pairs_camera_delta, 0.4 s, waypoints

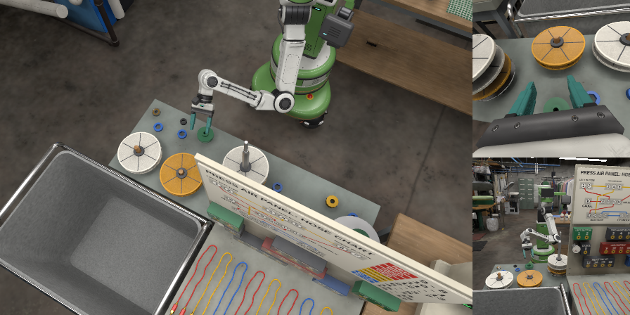R -163 -129 1577, -18 94 29, -97 -22 11, 62. Base. Camera 1548, -1 -37 -93

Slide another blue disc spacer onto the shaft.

position x=-103 y=-12 z=+81 rotation rx=-0.3 ry=-4.7 rz=-10.7 | base forward=+0 left=+0 turn_left=+0.0
